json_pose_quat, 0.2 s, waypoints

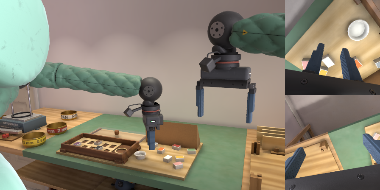R 605 -147 266, 0 0 -100, 0 100 0, 110. L 715 140 86, -1 0 -100, 77 64 0, 32. Camera 6 -296 437, 82 54 -19, 55 -84 -3
{"right": {"position": [0.605, -0.147, 0.266], "rotation": [0.001, 0.000, -1.000, 0.001], "gripper": 0.110}, "left": {"position": [0.715, 0.140, 0.086], "rotation": [0.004, -0.423, -0.906, -0.001], "gripper": 0.032}}

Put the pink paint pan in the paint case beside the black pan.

{"right": {"position": [0.604, -0.148, 0.266]}, "left": {"position": [0.721, 0.085, 0.084], "rotation": [0.000, -0.367, -0.930, 0.000]}}
